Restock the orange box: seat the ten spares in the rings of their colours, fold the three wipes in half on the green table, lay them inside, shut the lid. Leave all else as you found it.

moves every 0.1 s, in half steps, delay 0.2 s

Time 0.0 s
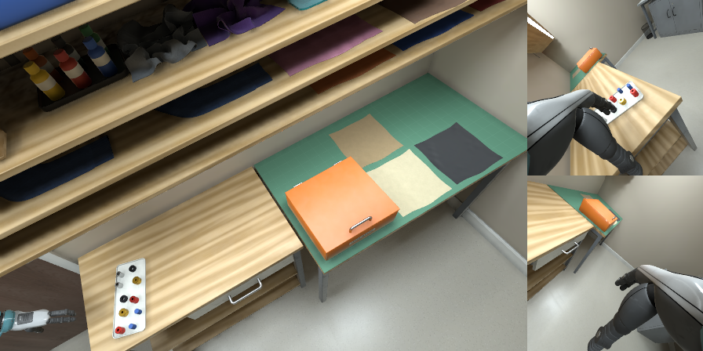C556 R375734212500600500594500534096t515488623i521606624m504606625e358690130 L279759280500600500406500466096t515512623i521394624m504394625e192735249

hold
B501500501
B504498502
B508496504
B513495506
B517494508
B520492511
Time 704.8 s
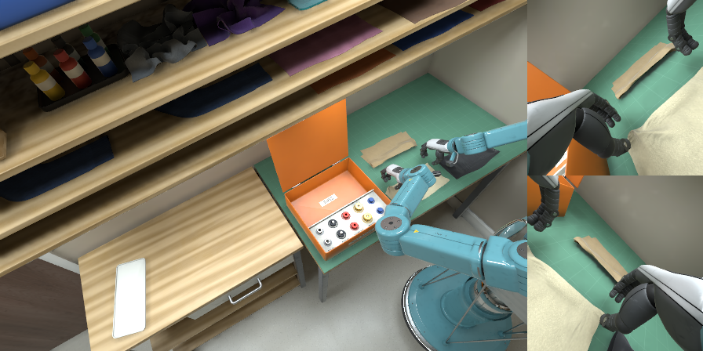C556 R640778435500600500449500586034t515522624i521571625m504572626e724711414 L597778410500600500548500412034t515478624i521429625m504429625e567712328

hold
hold
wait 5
B504498500
B514493501
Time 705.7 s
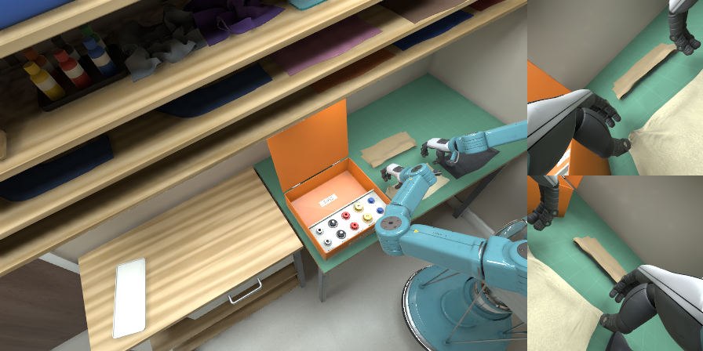C556 R640777435500600500449500586034t515522624i521571625m504572626e724710414 L597777410500600500548500412034t515478624i521429625m504429625e567712329

B527486502
B539480503
B546476504
B547476504
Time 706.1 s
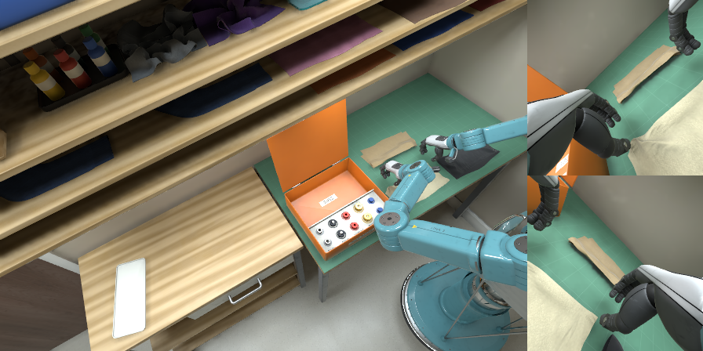C556 R640777441500600501449500586034t515522624i521571625m504572626e724710421 L596777415500600501549500413034t515478624i521429625m504429625e567712335

B542479504
B532484503
B518491502
hold
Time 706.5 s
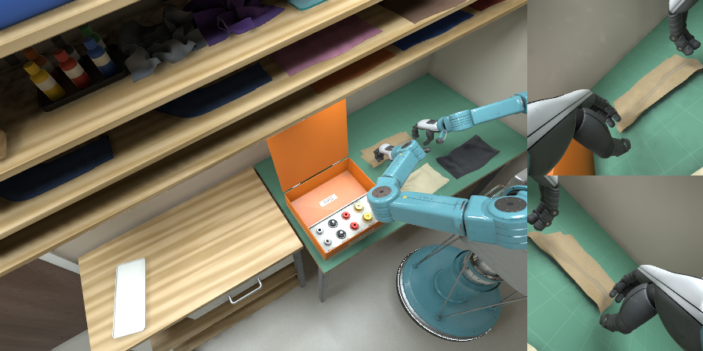C556 R638778464500600500448500585034t515522624i521571625m504572626e722710444 L594778438500600500550500413034t515478624i521429625m504429625e566712356

hold
hold
hold
hold
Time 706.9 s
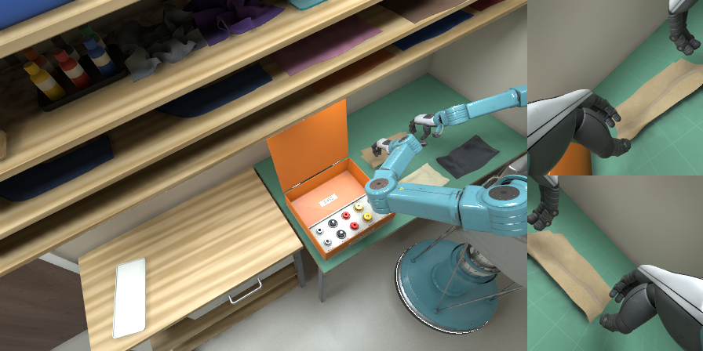C556 R637777468500600500447500585034t515522624i521571625m504572626e721710449 L594777442500600500550500413034t515478624i521429625m504429625e566712360

hold
hold
R497502505t500501500i500499500m500499500 L496502509t500496500i500504500m500504500
R493506514t500505499i500497499m500498499 L491504518i500501500m500501500
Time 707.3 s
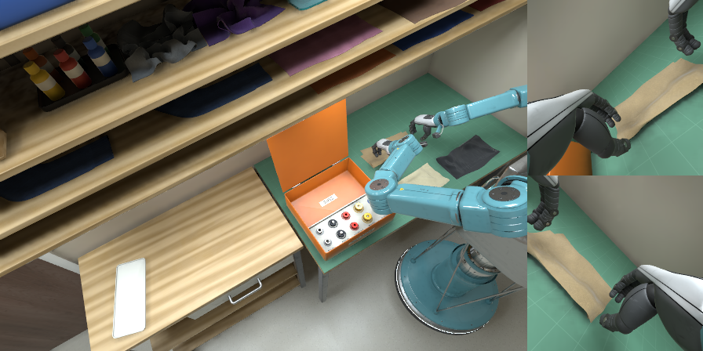C556 R637777468500600500447500585034t515522624i521571625m504572626e721710449 L594777442500600500550500413034t515478624i521429625m504429625e566712360

R488510521t500502500i500498500m500497500 L486506529500502500500t500499500i500501500m500501500
R484512523502502501500t500502500m500499500 L481510533t500499500i500501500
R484516523t501506499i500497499m500498499 L480514537502502501500t500494499i500504500m500502500
R486520524t500499500i500501500m500499500 L484518537t500499500i500499500m501500500
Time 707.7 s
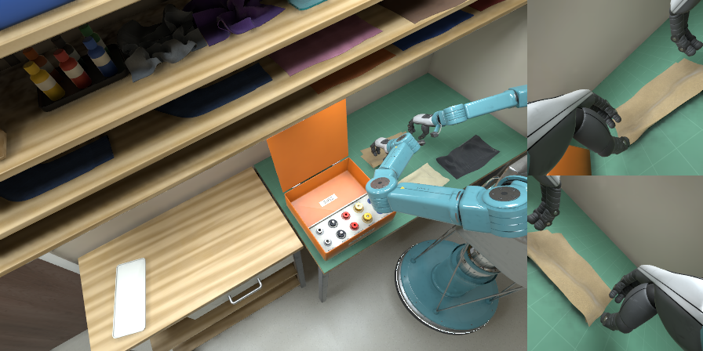C556 R636779471500600500447500585029t515525624i521569625m504570625e719710449 L592778445501600500549500413029t515475624i521430625m504431625e567712362

R488524521500502500500t500503500i500497500m500498500 L485522535502502501500t500495499i500502500m500502500
R488526516t500499501i500500501 L487526531t500502500i500501500m500501500
R491526513t500501500i500499500 L488528525i500501500
R494524508502500501500t500499500 L491526518
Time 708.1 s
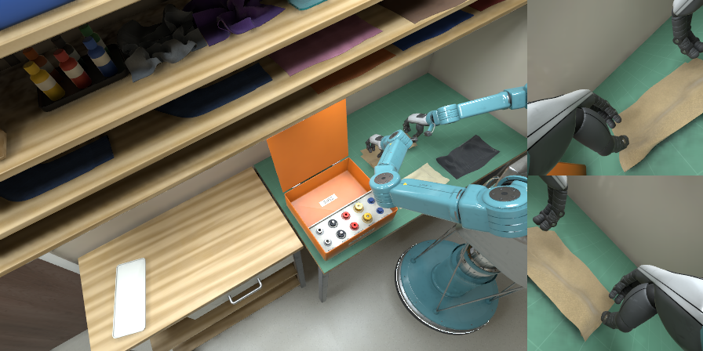C556 R632783476500600501449500586026t515527624i521568625m504568625e715712447 L588782453500600501548501412025t515472624i521432625m504432625e571713367

R497518505 L496522513
R498512504 L498516508
R499506502 L498508504
hold
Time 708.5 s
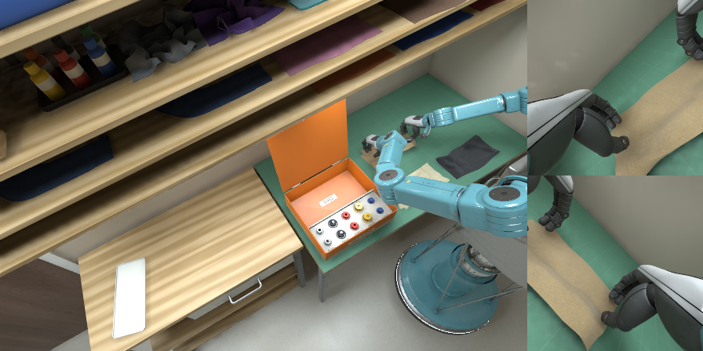C556 R631788478500600501449499586025t515527624i521567625m504567625e712714446 L587787457500600501548501412026t515474624i521433625m504433625e576714370

hold
R500500500
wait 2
L500502500
R500502500
R500504500 L500504500
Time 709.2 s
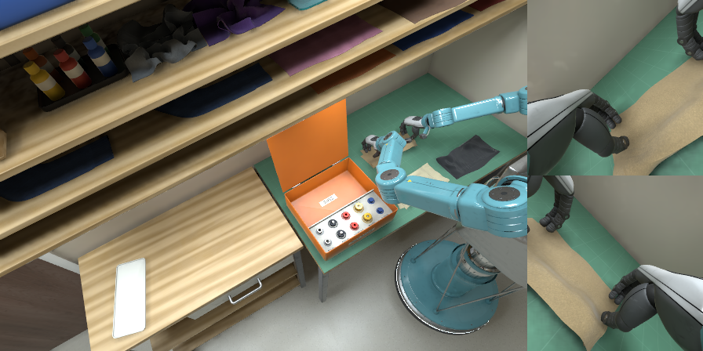C556 R631788478500600501449499586025t515527624i521567625m504567625e711714445 L586788458500600501548501412026t515474624i521433625m504433625e576715370

R500504500 L500504500
R500504500 L500504500
L500504500
R500504500 L500504500
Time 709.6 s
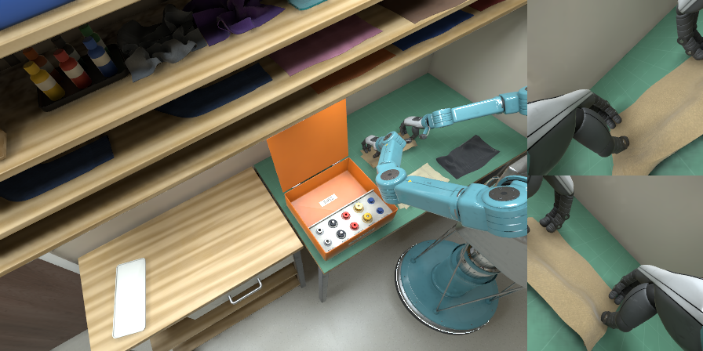C556 R631789478500600501449499586025t515527624i521567625m504567625e711715445 L586789458500600501548501412026t515474624i521433625m504433625e577715370

L500504500
R500502500 L500504500
hold
hold
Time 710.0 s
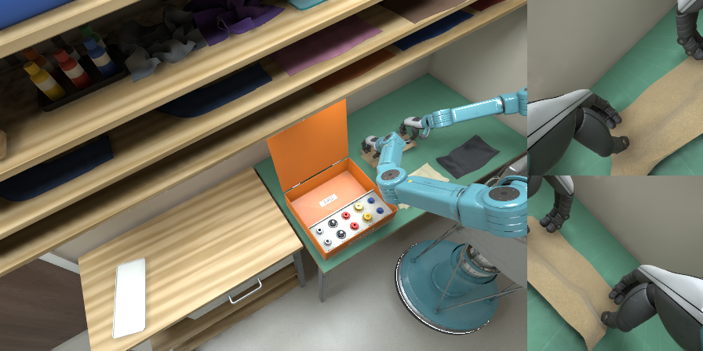C556 R631790478500600501449499586025t515527624i521567625m504567625e711715445 L586790458500600501548501412026t515474624i521433625m504433625e577715370

Lt500499500i500501500
Lt500495499i500504499m500502499
R499500502 Lt501492498i500506498m500503499
R497502505 L496500503i500505499
R493502510 L496502505t500504501i500496501m500498501
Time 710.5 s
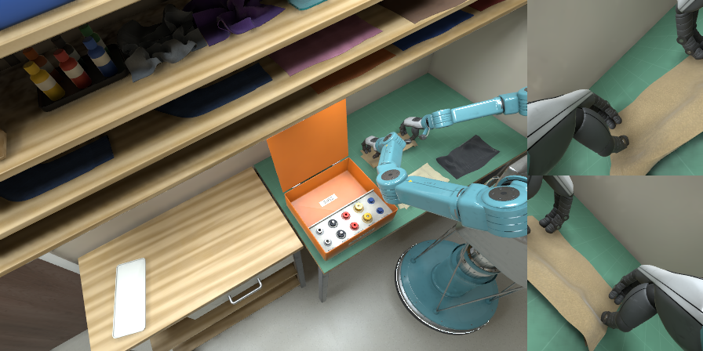C556 R631790478500600501449499586025t515527624i521567625m504567625e711715445 L586790458500600501548501412019t516470623i521436624m504434624e577715370

R489504513 L496504507
R504500497 L501500498t499506502m500498501
L500498496
hold
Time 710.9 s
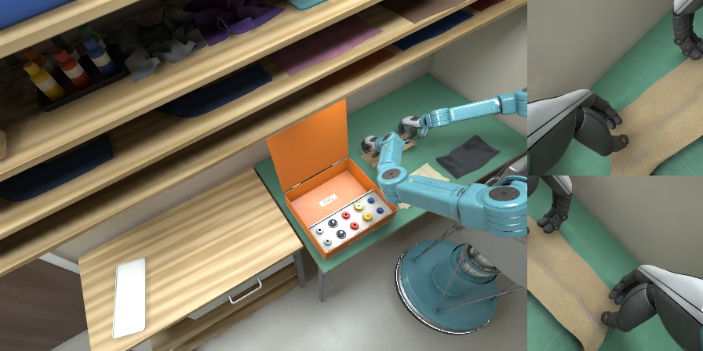C556 R630790479500600501449499586025t515527624i521567625m504567625e710715444 L586790458500600501548501412024t515472624i521434625m504433625e578715371

hold
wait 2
R500502500 L500502500
L500504500
R498504499 L500506500
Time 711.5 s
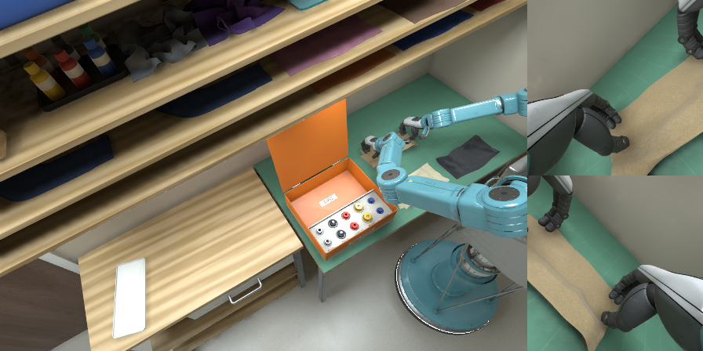C556 R631790479500600501449499586025t515527624i521567625m504567625e711715445 L586790458500600501548501412026t515474624i521433625m504433625e577715370

R499504502 L500508500
R499506502
L501506498
R500504500
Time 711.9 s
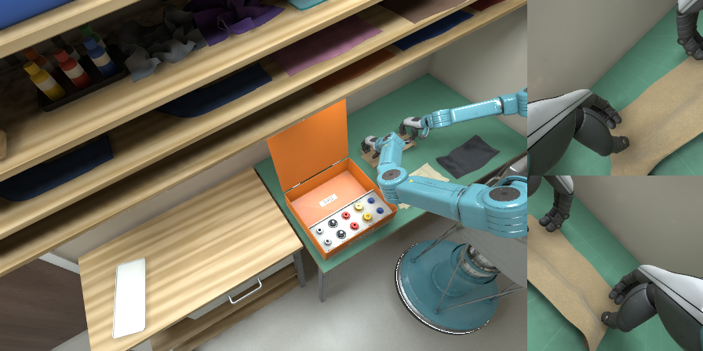C556 R630790479500600501449499586026t515526624i521567625m504567625e710715444 L586790458500600501548501412026t515474624i521433625m504433625e578715371

hold
Lt501500500
Rt501500501
Li500500501
hold
Lm500499500
Lt501500500
Rt501500500
R498504504 L497506501
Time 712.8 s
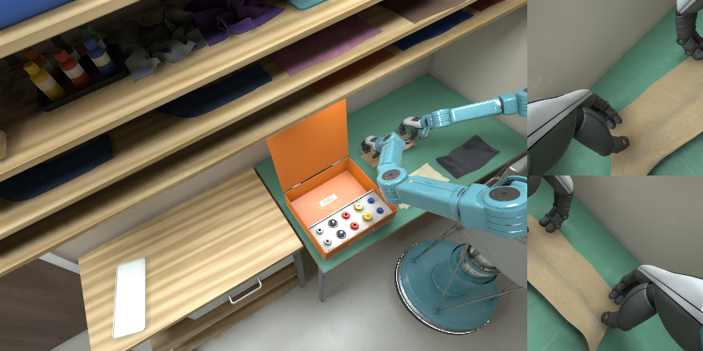C556 R630790479500600501449499586026t515526625i521567625m504567625e710715444 L586790458500600502548501412026t515474624i521433626m504432625e578716370

R496504509 L496506503m500501500
R492504512 L495506506i500499499
R491502513 L495504506
R490502515 L494504508
R490504515t501502499 L492504507m500499500
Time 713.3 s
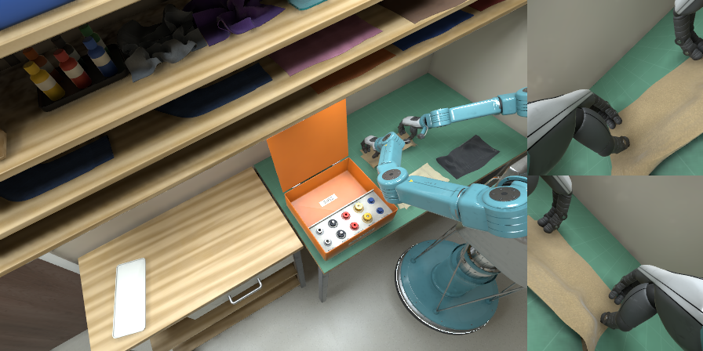C556 R629790480500600501449499586027t515525625i521567625m504567625e709715444 L586790459500600501548501412026t515475624i521434625m504433625e578715371

R491504513 L495504506t500498500
R491502513 L495504506
R490502515t501503500 L494504508
R490502515t500502500 L494504508t500497500
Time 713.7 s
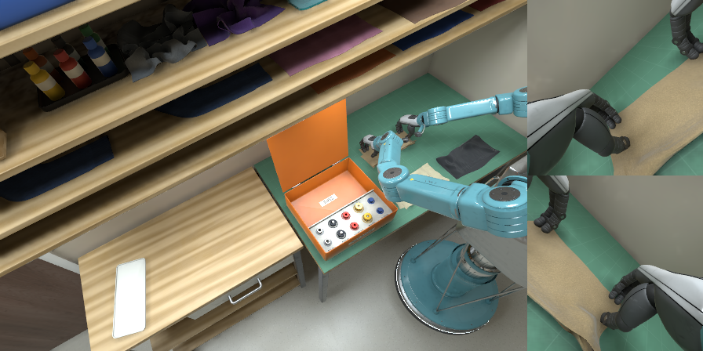C556 R628790483500600501449499586027t515525624i521567625m504567625e706715444 L584790460500600501548501412027t516475625i521433625m504433625e579715372

R491502513t500505499i500498500m500499500 L495504506
R491502513t499500500i500500501m500501500 L493504505
R490502515t500499500m500501500 L492506507t500497499
R490502515i500501500 L494504508
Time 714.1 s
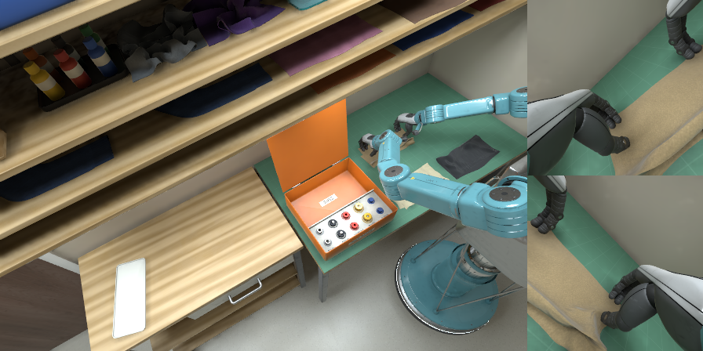C556 R626790485500600501449499586025t515527624i521567625m504567625e703714443 L584790461500600501548501412027t515475625i521432625m504432625e580715373

R489504513 L494504508
R491504513 L494504508
R491504513 L494504508
R491502513t501502500 L494504508
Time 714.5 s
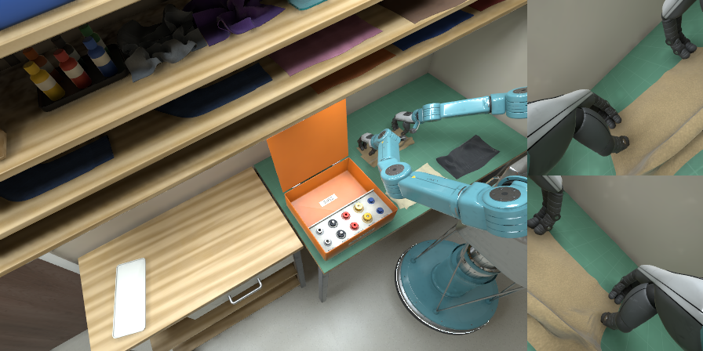C556 R623790488500600501449499586028t515524624i521567625m504568625e698713442 L582790463500600501548501412026t515473624i521432625m504432625e582714375

R491502513t501503500 L494504508t499498500
R490504515 L494504508
R492504512
Rt500503500 L495504502t500498500
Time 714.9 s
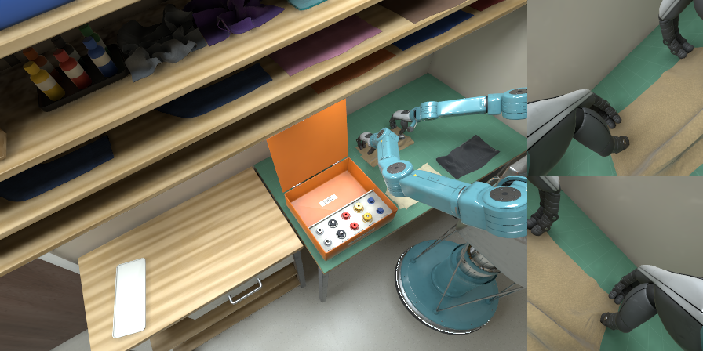C556 R622790491500600501449499586028t515525624i521567625m504568625e695713441 L582790464500600501548501412026t515474624i521432625m504432625e583714376

hold
hold
R500502500t501503500 L498502499
R500494500 L498496499
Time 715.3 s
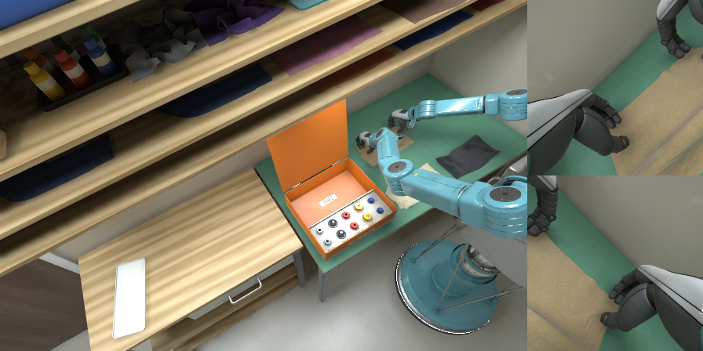C556 R621790492500600501449499586027t515526625i521567625m504568625e692712439 L581790465500600501548501412026t515473624i521432625m504432625e583714376

R502486496 L497488496
R508476488 L500476491t500501500
R513472478t499499500 L503472481499500502500
R518480469t499498500 L505480471
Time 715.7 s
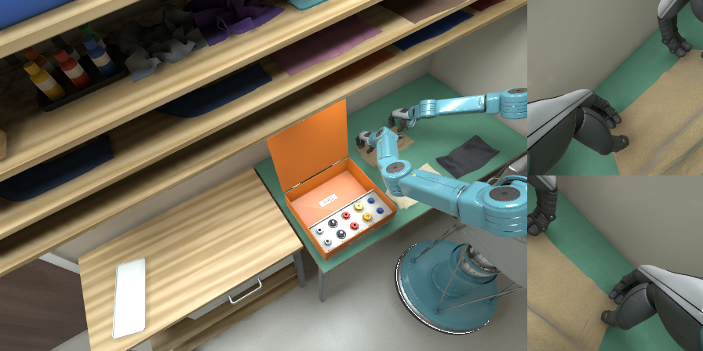C556 R621788492500600501449499586024t516528625i521567625m504568625e694712441 L581789465500600501548501412024t515472624i521432625m504432625e582713376

R520492463 L506490465
R521498461 L509496460
R522496460 L510498461
R522500460 L510500461
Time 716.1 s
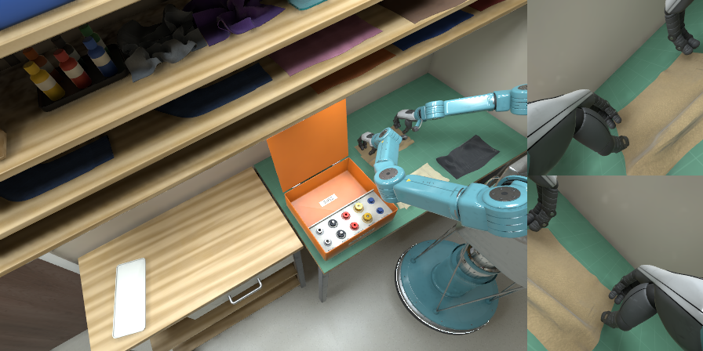C556 R626785484500600502449499586026t515526625i521567625m504568625e706713445 L582785457499600501548501412026t515473624i521432625m504432625e574713369

R521504461e529502505 L509504464500500500500
R517512470498500499500 L505512471
R511518478 L503520479
R509520487 L502520487
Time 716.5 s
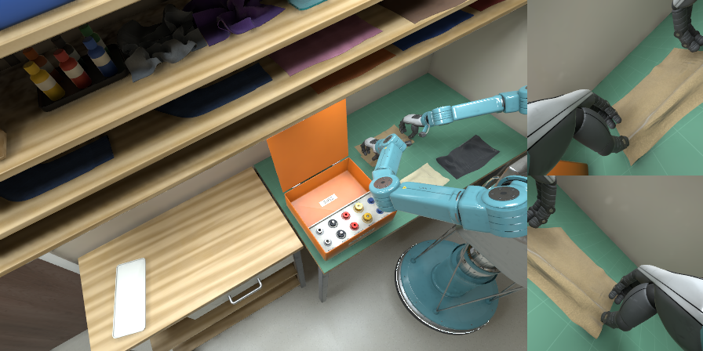C556 R630785476500600501449499586026t515526625i521567625m504568625e712714445 L584785450499600501548502412026t515473624i521432625m504432625e570715363

R507516490 L501514494e499500497
R503510495 L500508496
hold
hold
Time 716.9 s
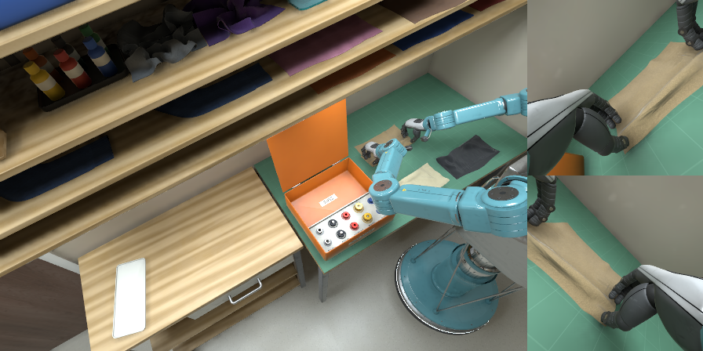C556 R631789474500600501449499586026t515526625i521567625m504568625e713716444 L584789448499600501548501412026t515473624i521432625m504432625e570716362

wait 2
R500502500 L499504502
R500506500 L499506502
R500508500 L500508500
R500508500 L501508498
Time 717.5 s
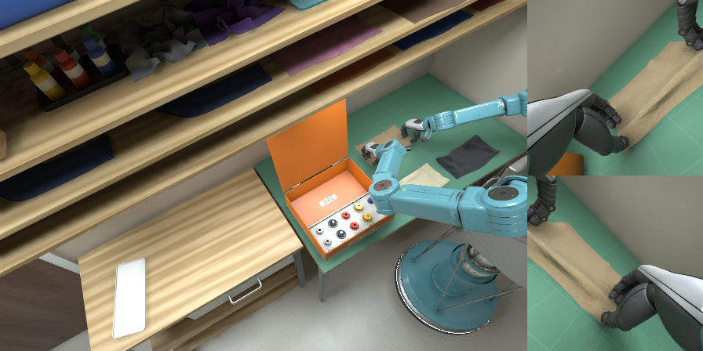C556 R631789474500600501449499586026t515526625i521567625m504568625e713716444 L584789448499600501548501412026t515473624i521432625m504432625e570716362

R500508500 L500508500
R500506500 L500508500
R500508500 L500510500
Lt501500500
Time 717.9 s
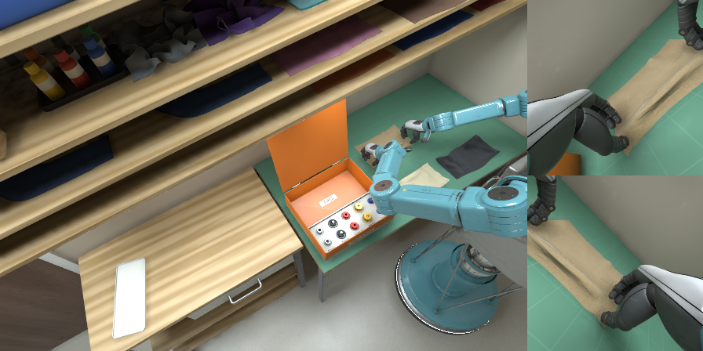C556 R631790474500600501449499586026t515526625i521567625m504568625e712717444 L584790448499600501548501412026t515474624i521432625m504432625e571717362

R502508501t501500500
hold
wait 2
R502508501498500499500 L500508500498500499500t502500500
hold
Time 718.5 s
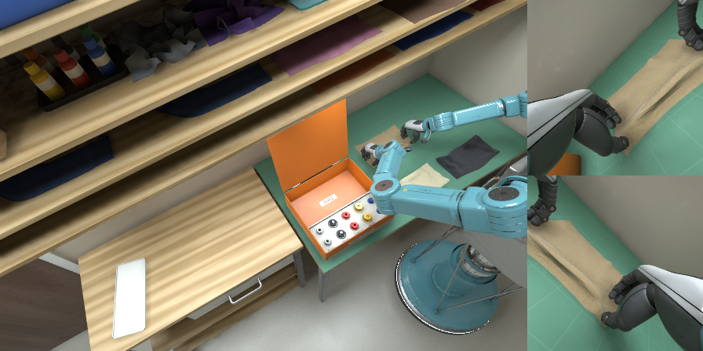C556 R631790474500600501449499586026t515526624i521567625m504568625e712717444 L584790448499600501548501412026t514474624i521433625m504432625e571717362

R502508501498502499500
Li500500501
R500506500t502500499
Rt502500500 Lt502500501m500500501
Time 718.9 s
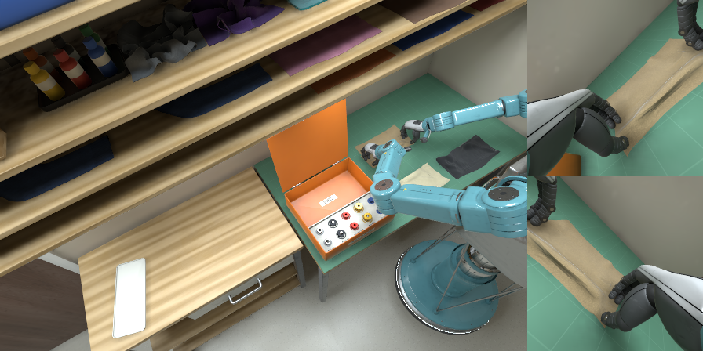C556 R631790474500600500449500586026t515526624i521567625m504568625e712716444 L584790448499600500548500412026t514474624i521433625m504433625e571717362

Lt502500501
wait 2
Rt500501500
Rt500503500i500498500m500498500 Lt501496500i500503500m500503500
R502508501t500505500i500496500m500496500 Lt501494500i500506500m500506500
Rm500496500 Lt500493500
Rt500506500i500495500m500496500 Lt501497499i500506499m500506499
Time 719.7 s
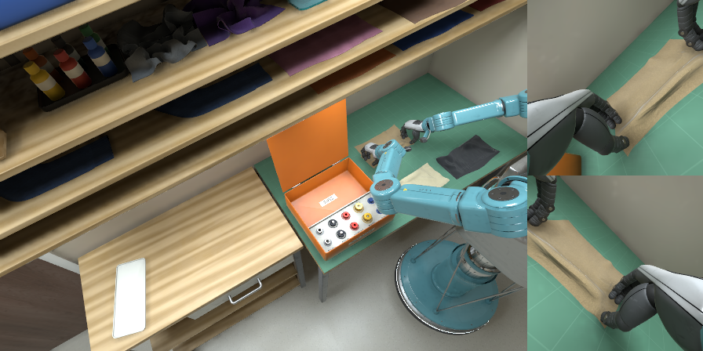C556 R631790474500600500449500586025t516527624i521567625m504567625e712716444 L584790448499600500548500412024t515473625i521434626m504434626e571716362

Rt500501499i500495500m500496500 Lt501498499i500506500m500506500
Ri500495500m500496500 L498508499i500505500m500505500
Ri500495500m500496500 Li500505500m500505500
R503508499i500494500m500496500 Li500507500m500506500
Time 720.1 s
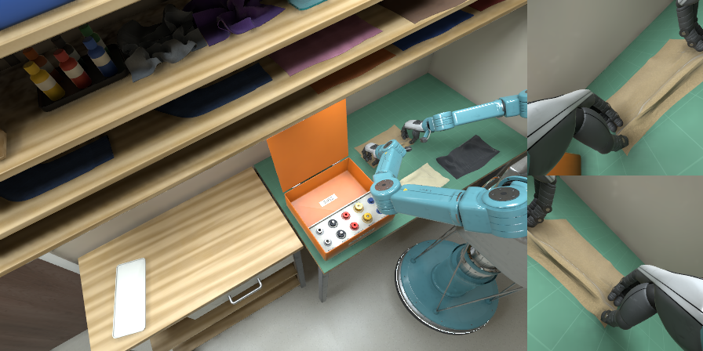C556 R631790474500600500449500586019t515527625i521562626m504561625e712716444 L584790448500600500548500412015t514472625i521441626m504442626e571716362

Rt500499500i500494500m500496500 Lm500506500
Ri500493499m500495500 L501510498i500508499m500506500
Ri500499499m500495500 Li500508498m500506500
Rm500495500 Lt500494499m500501499
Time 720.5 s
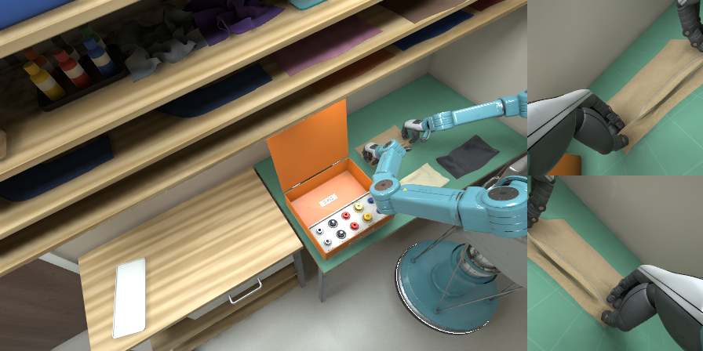C556 R631790474500600500449500586015t516528624i521558626m504557625e712716444 L584790448499600501548501412010t515471625i521445627m504447626e571717362

Rm500495500 Lt501488497i499506497m500502498
Rm500495500 Lt501484496i499508497m500503498
R501510498m500495500 L498508499t502485496i499508497
Rt500505499i500498499m500499499
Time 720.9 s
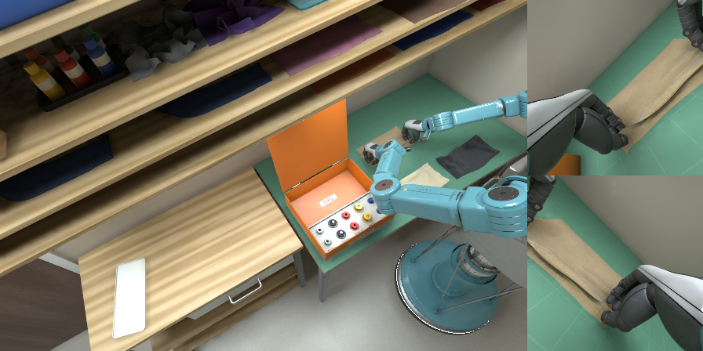C556 R631790474500600500449500586011t515527624i521556625m504551625e712717444 L584790448500600500548500412001t515469624i521453624m504452624e571717362

Rt500511498i500495498m500498498 Lt502486496m500502499
Rt501515497i499492498m500497498 Li498508496
hold
R501506503
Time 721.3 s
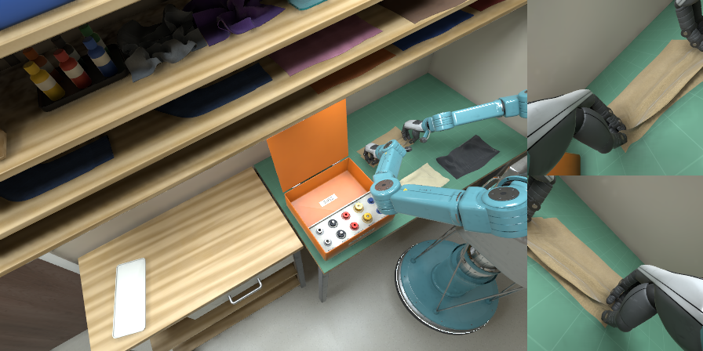C556 R631791474500600500449500586005t515530623i521553624m504548624e711717444 L584790448500600500548500412000t514467624i522454624m504454624e571717362

Rt501510497i500497499m500497499
Rt501510497
R500508504i500497499 L496508500
Rt501511497
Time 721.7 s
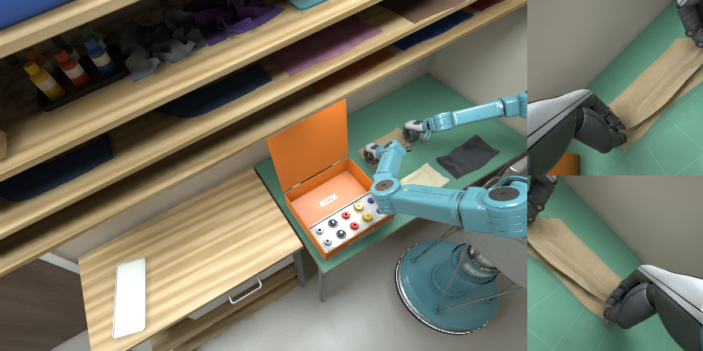C556 R631791473500600499449501586000t515534623i520549623m504547624e712717444 L585791448500600500548500412000t514467624i521453624m504454624e571717362

Ri500497499m501497499
hold
Ri500496499
R501506503
Rt501512497m500497499
Rm500496499
R501508503
Rt501512496i499495498
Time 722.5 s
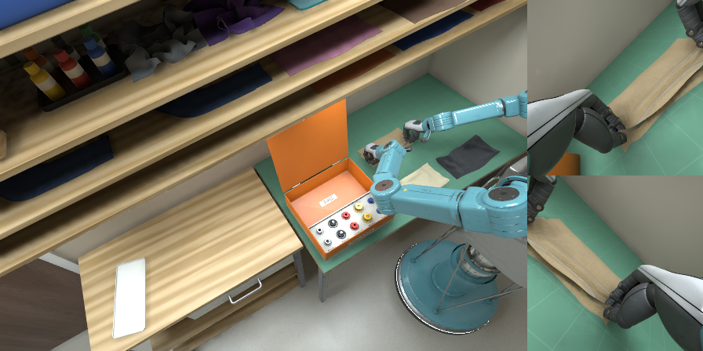C556 R631791474500600499449501586000t515534624i520548624m504545625e712717444 L585791448500600500548500412000t514466624i521453624m504454624e571717362

Rt501513496
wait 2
R501504503 L496504503
R501498503 L496498503
R500490504 L496490503
R501480503 L497480501
R500474500 L498476499
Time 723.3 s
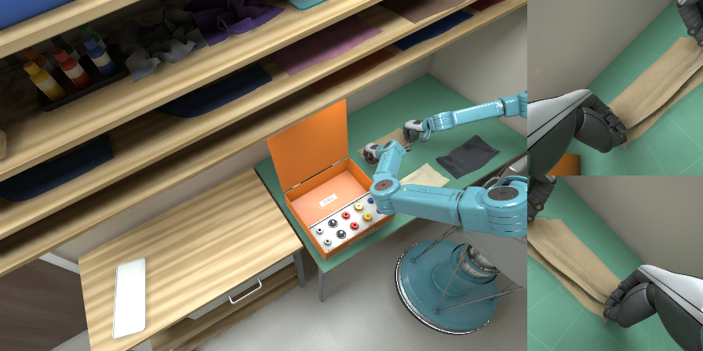C556 R631790474501600499449501586000t515535624i520548624m504545625e712716444 L584790448500600500548500412000t515466624i521453624m504454624e571716362

R499476502 L499476502
R497480501 L499478502
R499482502 L499482502
R500486500 L500488500
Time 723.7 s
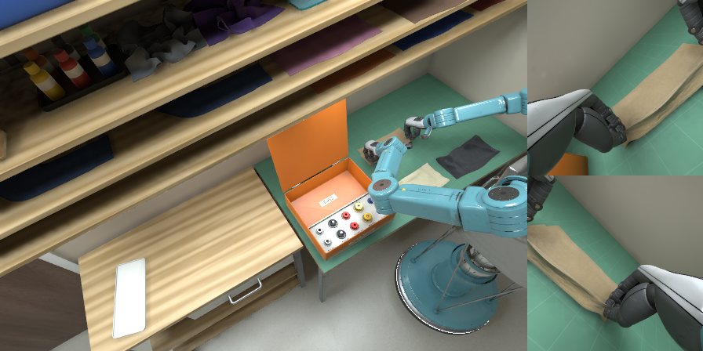C556 R631785474500600499449501586000t515535624i520548624m504545625e713715445 L584785448499600500548500412000t514466624i521453624m504454624e569715362

R500490500500498500500 L500492500
L500496500
hold
L500500500
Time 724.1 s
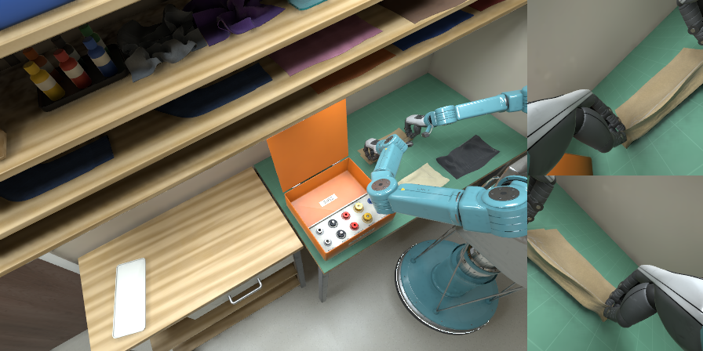C556 R631783474500600500449501586000t515535624i520548624m504545625e714714446 L584783448499600500548500412000t514466624i521453624m504454624e568714362

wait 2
R502500496 L502498496
R504498493 L504496493
R505496489 L505496489
R509496487 L509496487501500498500
